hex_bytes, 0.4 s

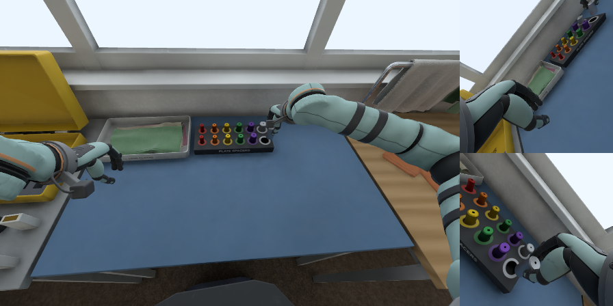R 155 403 418, 0 100 5, -14 -5 99, 20, tips 12 21 105, 17 54 106, 4 53 106. L -248 344 201, 0 100 0, -4 0 -100, 20, tips 13 -23 105, 18 -55 105, 3 -56 105. Base. Head -8 38. Camera 492, 3 79 61, 100 -4 0

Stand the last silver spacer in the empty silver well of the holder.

88D8238A2800800800F0F8008008008008008008008008007FC801801800800800BF3800800800800800800800800800800800800800800
